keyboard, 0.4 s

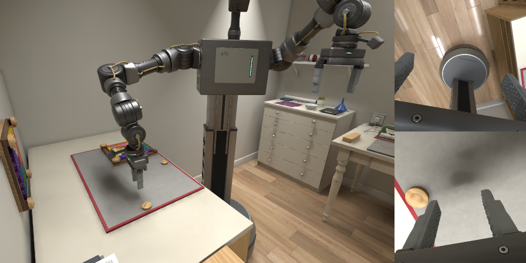R -224 482 708, 0 100 0, -55 0 84, 52. L 432 93 664, 0 100 0, -99 0 -12, 110. Base. Camera 562, 1 35 94, 100 -3 0

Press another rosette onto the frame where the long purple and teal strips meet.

R> d38 f7 s50
